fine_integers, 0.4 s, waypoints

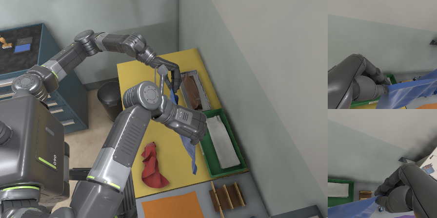R 550 -102 454, 16 3 -99, 87 -47 13, 0, tips 14 40 125, 22 50 126, 3 48 125, -12 47 122, -28 49 109. L 538 109 384, 1 -79 -62, -100 1 -3, 0, tips 14 -42 126, 22 -51 126, 4 -50 126, -13 -47 122, -28 -49 109. Base. Camera 431 -357 1037, 7 51 -86, 97 -23 -6
55014,-10224,45370,26395,15843,2383,0,1430,4021,12486,2157,5023,12563,340,4781,12535,-1246,4677,12202,-2783,4893,10945,53819,10873,38391,16688,-17037,8403,0,1405,-4234,12554,2234,-5142,12599,389,-5014,12597,-1281,-4670,12165,-2756,-4863,10938,0,0,0

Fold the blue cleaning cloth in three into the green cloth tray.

54846,-10454,45316,25191,17479,2303,11,1707,5743,11890,1952,4014,12160,388,4399,12339,-1246,4758,12202,-2775,4962,10945,54097,11327,40494,16708,-18778,7474,42,1664,-6137,11851,1976,-3908,12091,394,-4459,12287,-1281,-4665,12166,-2700,-4887,10927,-1,-1,-2
